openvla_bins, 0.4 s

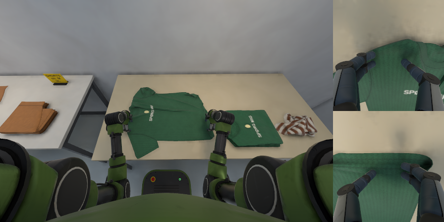R 304 98 855, 0 54 84, 14 84 -53, 54, tips 0 -36 145, 12 35 147, -12 35 147. L -269 104 852, 0 53 85, 14 -84 53, 56, tips 0 37 146, 12 -36 147, -12 -36 147. Base. Head 0 57. Camera 1606, 0 -54 -84

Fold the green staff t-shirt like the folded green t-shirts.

128 131 133 128 128 128 111 128 128 128 128 128 128 128 128 128 128 131 133 128 128 128 112 128 128 128 128 128 128 128 128 128 128 128 128 128 128
